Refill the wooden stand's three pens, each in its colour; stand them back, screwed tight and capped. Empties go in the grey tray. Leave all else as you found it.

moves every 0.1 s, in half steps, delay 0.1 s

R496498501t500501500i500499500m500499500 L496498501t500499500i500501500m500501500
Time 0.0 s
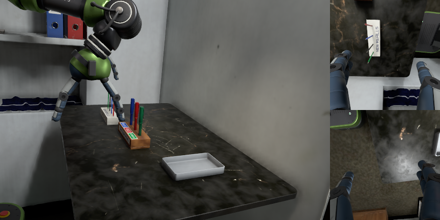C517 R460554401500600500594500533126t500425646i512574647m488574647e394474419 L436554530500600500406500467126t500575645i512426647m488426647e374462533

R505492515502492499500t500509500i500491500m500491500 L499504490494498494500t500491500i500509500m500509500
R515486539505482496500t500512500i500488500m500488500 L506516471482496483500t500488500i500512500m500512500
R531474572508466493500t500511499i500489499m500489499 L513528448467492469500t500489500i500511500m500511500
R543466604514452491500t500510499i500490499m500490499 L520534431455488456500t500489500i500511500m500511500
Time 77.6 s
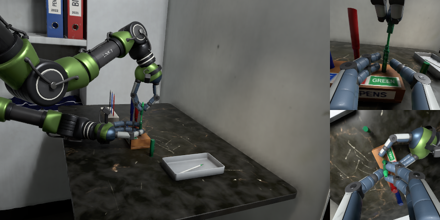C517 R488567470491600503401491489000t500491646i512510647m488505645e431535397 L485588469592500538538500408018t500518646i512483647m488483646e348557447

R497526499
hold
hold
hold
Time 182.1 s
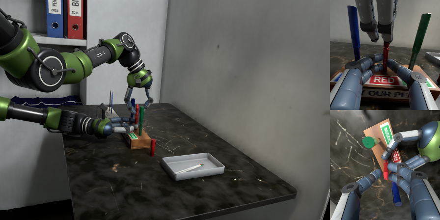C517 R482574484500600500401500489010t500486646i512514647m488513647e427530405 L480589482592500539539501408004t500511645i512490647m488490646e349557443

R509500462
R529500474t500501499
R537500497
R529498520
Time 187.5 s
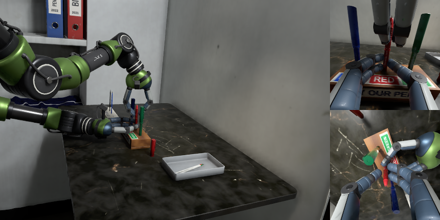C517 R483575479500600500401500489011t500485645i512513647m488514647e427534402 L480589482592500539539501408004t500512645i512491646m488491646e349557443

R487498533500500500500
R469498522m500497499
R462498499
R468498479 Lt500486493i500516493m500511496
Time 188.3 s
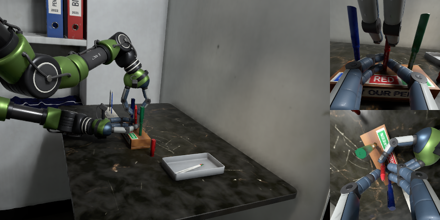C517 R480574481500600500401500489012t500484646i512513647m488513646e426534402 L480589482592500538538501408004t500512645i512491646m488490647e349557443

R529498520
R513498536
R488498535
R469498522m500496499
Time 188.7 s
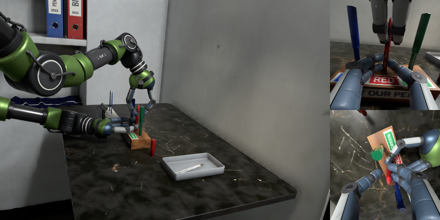C517 R485574482500600500401500489012t500485645i512513647m488516647e428531404 L480589482592500539539501408004t500512645i512491647m488490647e349557443

R462498499m500498500
R467498481i500501500m500499500
R490500476m500501500
R512500484m500501500
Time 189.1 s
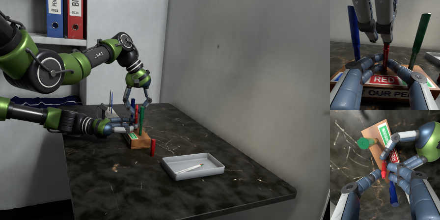C517 R480574484500600500401500489010t500485645i512513647m488513647e426532404 L480589482592500539539501408004t500511645i512490647m488490647e349557443

R519502494499494503500
R515500500499486503500 Li500514494m500512494
R505500503497474505500
R499500503498466507500
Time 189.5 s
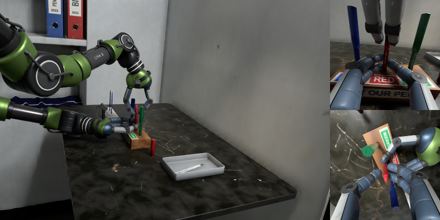C517 R482574482499600500401499487011t500485645i512513647m488514647e427532403 L480589482592500539539501408004t500511645i512490647m488490647e349557443

R499502503498462507500
R497502503498462507500
R499502503498468507500
R499500503497474505500
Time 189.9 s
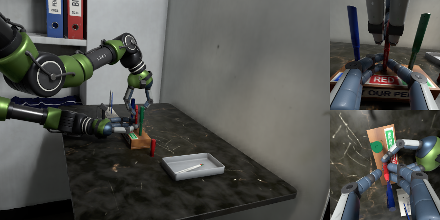C517 R482575483496600498405496469011t500485645i512513647m488514647e428532403 L480589482592500539539501408004t500511645i512490647m488490646e349557443

R499498503499484504500
hold
hold
hold
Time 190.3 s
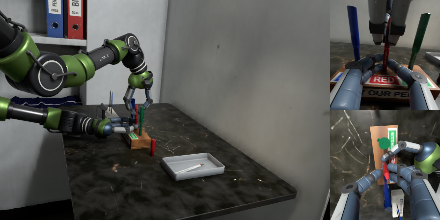C517 R482575483494600496409493458011t500485645i512513647m488514647e429532403 L480589482592500539539501408004t500511645i512490647m488490646e349557443

hold
R497498497499498498500
R495496497499498496500
hold
R495496497
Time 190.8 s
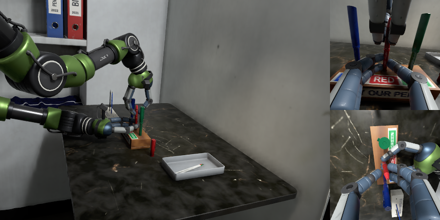C517 R481575483494600496410493457011t500485645i512513647m488514647e429532403 L480589482592500539539501408004t500511645i512490647m488490646e349557443

hold
hold
hold
Rt500504500i500496500m500496500
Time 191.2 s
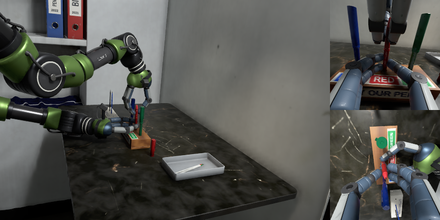C517 R481574483495600496410494457011t500485645i512513647m488514647e428533402 L480589482592500539539501408004t500511645i512490647m488490646e349557443

Rt500505500i500495500m500495500
Rt500505500i500495500m500495500
Rt500499500i500495500m500495500
Rt500499500i500499500m500495500
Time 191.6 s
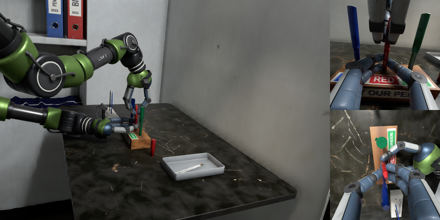C517 R481574483495600496410494457003t500489646i512510647m488508647e428533402 L480589482592500539539501408004t500511645i512490647m488490646e349557443

Rt500503499i500498499m500499500 Lt500487494m500513494
Rt500509497i500495498m500497498
Rt500513494i500492496m500495496
R499500498500502500500t500512495i500490496m500494497
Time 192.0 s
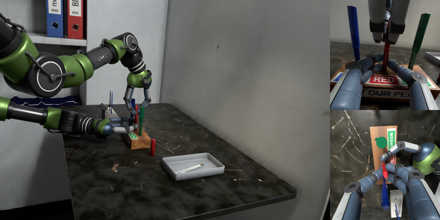C517 R481574483495600496410494457000t500490645i512509647m488505646e428533402 L480589482592500539539501408004t500511645i512491647m488490646e349557443

R500498500500514500500i500489495
R502498499500530500500t500509496
R502498499500542500500i500488495
R502498499501546497500
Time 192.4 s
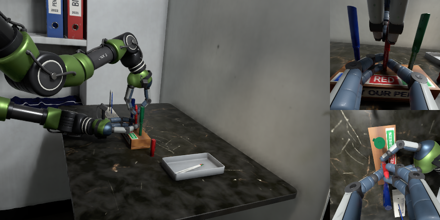C517 R481574483495600496406494465000t500492644i512510647m488502644e428532403 L480589482592499539539501408004t500511645i512491647m488490646e349557443

R502498499501548497500
R502498499499548498500
R502498499500548500500
R501498497500550500500
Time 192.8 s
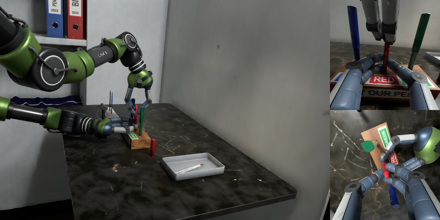C517 R482574483495600498401495490000t500492644i512510647m488502644e428530406 L480589482592500539539501408004t500511645i512491647m488490646e349557443

R501498497500550500500
R501498497500548500500t500505498i500491496m500501500
R501498497500534500500t500502499i500493497m500503501
hold
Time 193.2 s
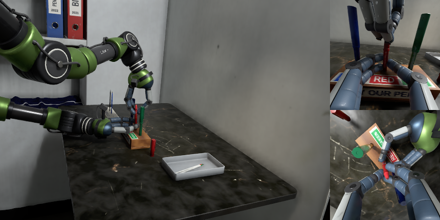C517 R482574483494600499402494518000t500491645i512509647m488503644e430525409 L480589482592500539539501408004t500511644i512490647m488490646e349557443

Rt500503499
Lt500487495i500515493
hold
hold
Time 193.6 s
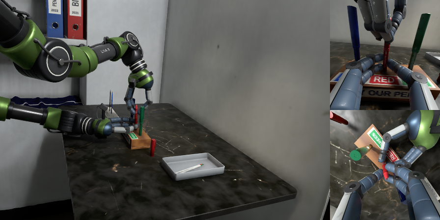C517 R482574483494600500402495521000t500491645i512509647m488504645e430525410 L480589482592500539539501408004t500511645i512490647m488490646e349557443

Rt500502499i500497499
Rt500501500i500500501
Rt500498500i500502500m500502500
Rt500497500i500503499m500503500
Rt500496500i500503499m500505500
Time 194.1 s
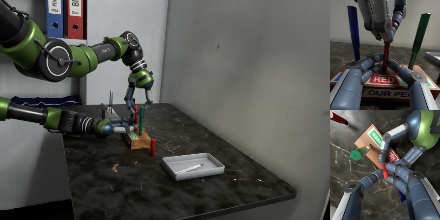C517 R482574483494600500402495521001t500490645i512511648m488505645e430525410 L480589482592500539539501408004t500512645i512491647m488490646e349557443

Rt500493500i500507500m500509501
Rm500509501
Ri500504500m500507501
Rm500504501
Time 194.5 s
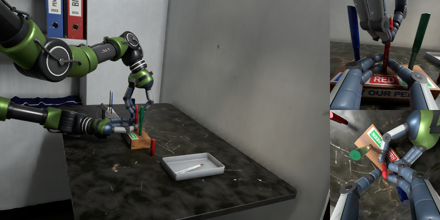C517 R482574483494600499402495521014t500483645i512516647m488513645e430525410 L480589482592500539539501408004t500512645i512491647m488490646e349557443

hold
R499486498
R499464498m500501500
R498436494501498502500t500498500i500501500m500503500
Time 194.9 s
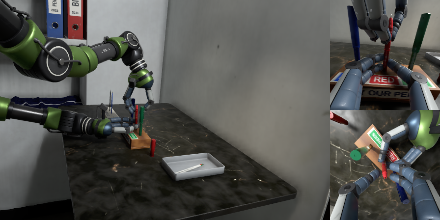C517 R482574483494600499402494521018t500482645i512518647m488517646e430525410 L480589482592500539539501408004t500512645i512491647m488490646e349557443

R496412489503490503500
R490402469506476506500
R483400447511458513500
R487418425514442517500
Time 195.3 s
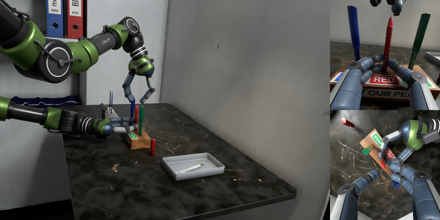C517 R481561481492600501401492515022t500480645i512519647m488519646e430525409 L480589482592500539539501408004t500512645i512491647m488491646e349557443

R499448410517432520500
R519490406511442515500
R541532410501468504500
R554568420494492494500
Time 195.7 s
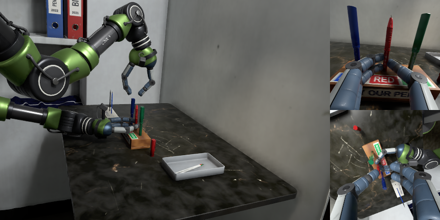C517 R481553468483598505403484482022t500480645i512519647m488519646e432534399 L480589482592500539539501408004t500512645i512491647m488490646e349557443

R564590431489506487500
R567600439489510485500
R569602445489512487500
R562594451490510488500
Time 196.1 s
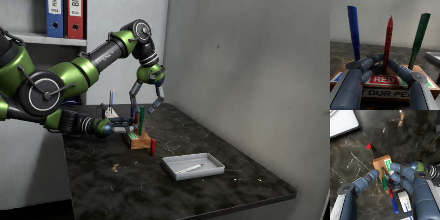C517 R491567457488599500402488484022t500480645i512519647m488519646e432539391 L480589482592500539539501408004t500512645i512491647m488490646e349557443

R552580460493508490500
R535556472495506491500
R520532483
hold
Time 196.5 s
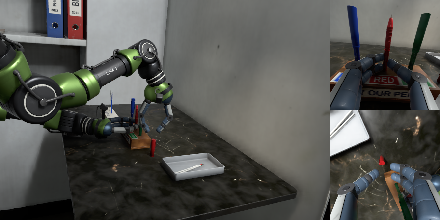C517 R498579451493600496401493489022t500480645i512519647m488519646e432542387 L480589482592500539539501408004t500512645i512491647m488490646e349557443

hold
hold
hold
R500520500
R500540500498500501500
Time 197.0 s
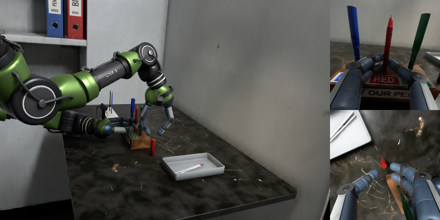C517 R499580450494600496401493489022t500480645i512519647m488519646e432542386 L480589482592500539539501408004t500512645i512491647m488490646e349557443

R499562498
R499570498
R499570498
R499564498
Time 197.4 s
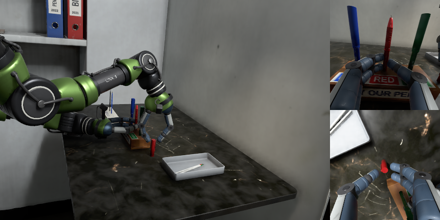C517 R499587450493600495401493489022t500480645i512519647m488519646e431543385 L480589482592500539539501408004t500512645i512491647m488490646e349557443

R499554498
R497542499
R497528499
hold
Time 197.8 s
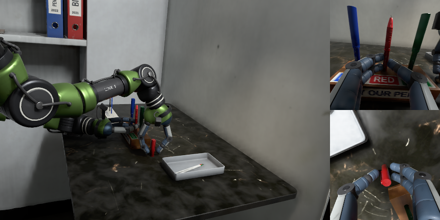C517 R499596450493600495401493489022t500480645i512519647m488519646e431543385 L480589482592500539539501408004t500512645i512491647m488490646e349557443

hold
hold
Rt500499501
Rt500503501i500495500m500496500
hold
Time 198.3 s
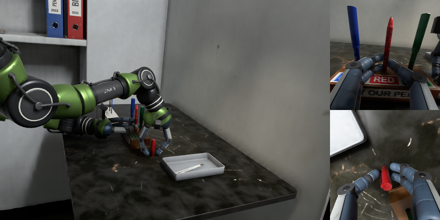C517 R499598450494600495401494489021t500481645i512519647m488519646e430543385 L480589482592500539539501408004t500512645i512491647m488490646e349557443

Rt500504500i500495500m500496500
R497506499t500505500i500495500m500495500
Rt500505500i500495500
Rt500504500i500495500m500495500
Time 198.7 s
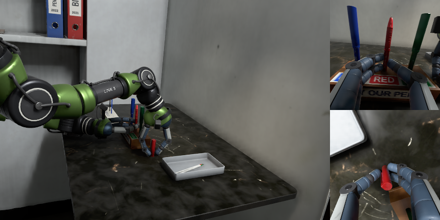C517 R499598451494600495401494489012t500484645i512513647m488515646e430543385 L480589482592500539539501408004t500512645i512491647m488490646e349557443

Rt500502500i500499499m500495500
Rt500499500m500495500
Ri500500499m500495500
Rm500495500
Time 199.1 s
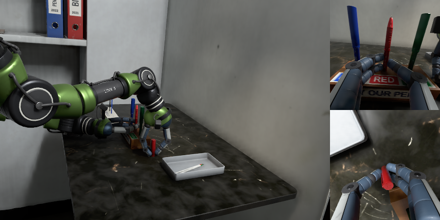C517 R500598451494600495401494489006t500487645i512512647m488509647e431543385 L480589482592500539539501408004t500512645i512491647m488490646e349557443

Rt500502500i500498500m500500499
hold
hold
Ri500498499m500501500
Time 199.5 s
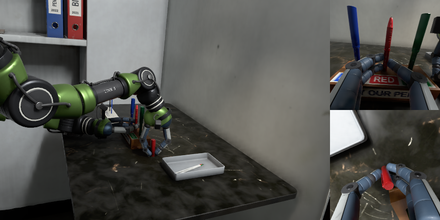C517 R500598451494600495401494489005t500487645i512512647m488507646e431543385 L480589482592500539539501408004t500512645i512491647m488490646e349557443

hold
hold
R497478497t500502499i500497499m500499500
R497450497
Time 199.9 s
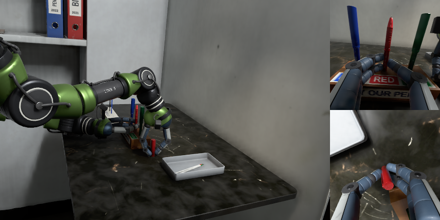C517 R500598451494600495401494489005t500487645i512512647m488507646e431543385 L480589482592500539539501408004t500512645i512491647m488490646e349557443

R496416495500500500500
R496392493501500497500
R492376488503500495500
R487366485504498492500
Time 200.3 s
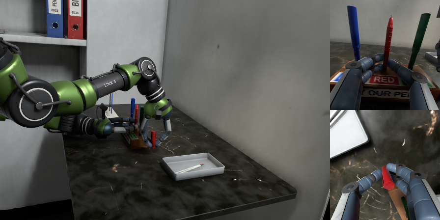C517 R499588450494600495401494489004t500488645i512512647m488507646e431543385 L480589482592500539539501408004t500512645i512491647m488490646e349557443

R480362496503498489500
R471368513503498489500
R459392551501500496500
R451422585497500503500
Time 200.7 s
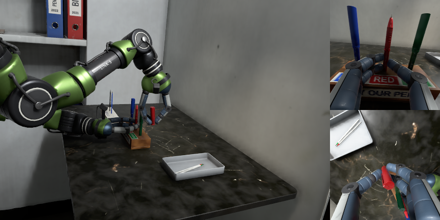C517 R497567449500600497401499488004t500488645i512512647m488506646e430543386 L480589482592500539539501408004t500512645i512491647m488490646e349557443

R445456612495500510500
R445482624493502513500
R446498626495502512500
R448508621495502512500
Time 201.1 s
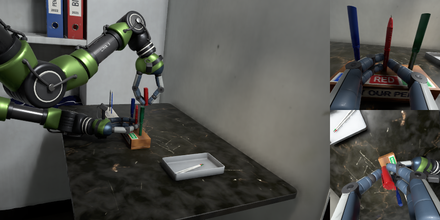C517 R489558464497600495401496489004t500488645i512512647m488506646e431535397 L480589482592500539539501408004t500512645i512491647m488490646e349557443

R459520597
R471528566
R484526535501500504500
hold
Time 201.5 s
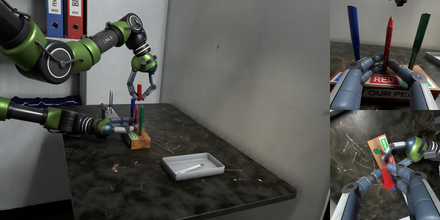C517 R483560481492599493401491490004t500488645i512512647m488506646e431525409 L480589482592500539539501408004t500512645i512491647m488491646e349557443

hold
hold
hold
R499508498501500502500
R499516498499500504500
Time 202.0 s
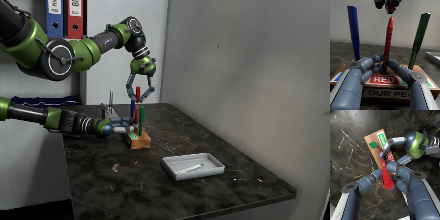C517 R482562483491599493401490490004t500488645i512512647m488506646e431524410 L480589482592500539539501408004t500512645i512491647m488491646e349557443

R499528498
R499534498
R499540498501500502500
R499544498
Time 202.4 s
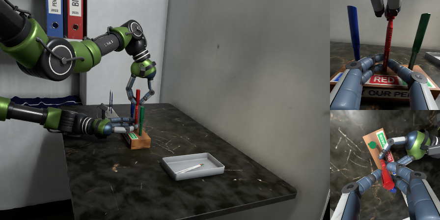C517 R482567483489599493401488490004t500488645i512512647m488506646e432524409 L480589482592500539539501408004t500512645i512491647m488491646e349557443

R500546500 Lm500514494
R498544501
R498538501t500501500i500496498
R497532499
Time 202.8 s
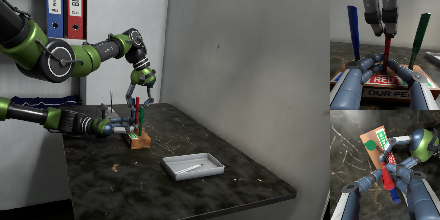C517 R482573483488599493401487490004t500488645i512512647m488506646e431525409 L480589482592500539539501408004t500512645i512491646m488491646e349557443

R499520498
hold
hold
hold
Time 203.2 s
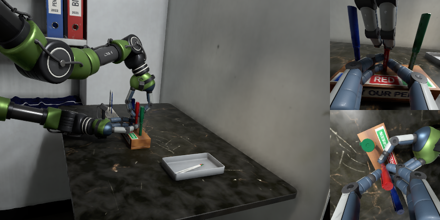C517 R482577483488599493401488490004t500487645i512511646m488506646e431525409 L480589482592500539539501408004t500512645i512491646m488491646e349557443

Ri500498500
Rt500501500i500499500
Rt500499500i500501500m500501500
Rt500497500i500502499m500503500
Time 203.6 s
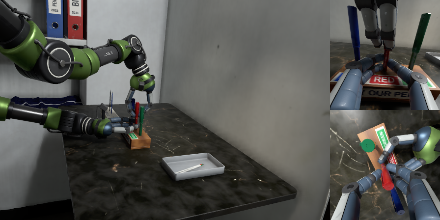C517 R482577483488599493401488490005t500487645i512512647m488507646e431525409 L480589482592500539539501408004t500512645i512491646m488491646e349557443

Rt500496500i500503500m500504500
Rt500495500i500504500m500505500
Ri500505500m500509500
Ri500504500m500508501
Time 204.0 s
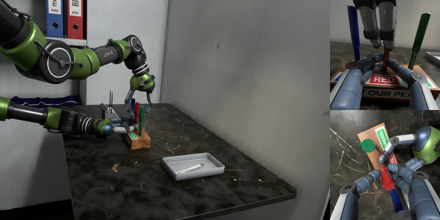C517 R482577483488599493401488490015t500482645i512516646m488512646e431525409 L480589482592500539539501408004t500512645i512491646m488491646e349557443

hold
hold
R500494500t500499500
R499474498m500501500
R499450498
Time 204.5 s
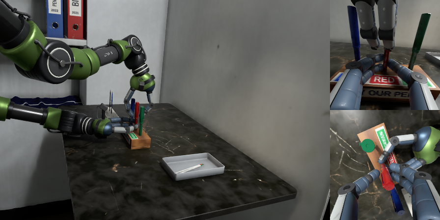C517 R482577483488599493401488490020t500481645i512518646m488518646e431525409 L480589482592500539539501408004t500512645i512491646m488491646e349557443

R501422496
R501410496
R499416496
R496436495501500497500
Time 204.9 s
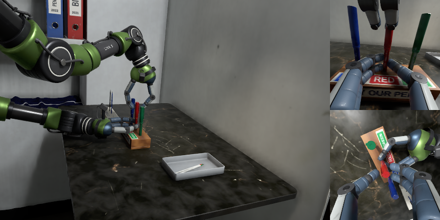C517 R482568483488599494401488490021t500480645i512518646m488518646e432524409 L480589482592500539539501408004t500512645i512491646m488491646e349557443

R484464490504500492500
R475486487508500485500
R470504484511500482500
R472512486511500482500
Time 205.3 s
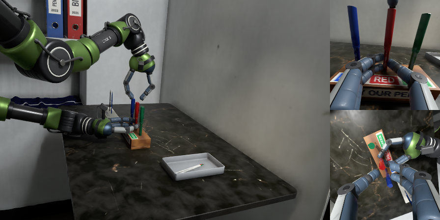C517 R480560482492600495401491489021t500480645i512518646m488518646e430526409 L480589482592500539539501408004t500512645i512491646m488491646e349557443

R480520490
R488524495504500492500
R495528497
R499528498
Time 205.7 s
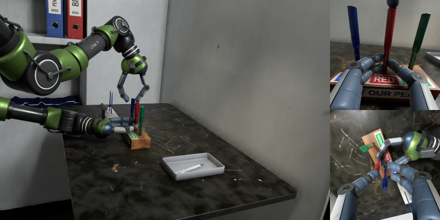C517 R477562481500600500401500489020t500481645i512518646m488518646e425532404 L480589482592500539539501408004t500512645i512491646m488491646e349557443

R499528496t500499501
R499526496
Rt500496503
R497520497
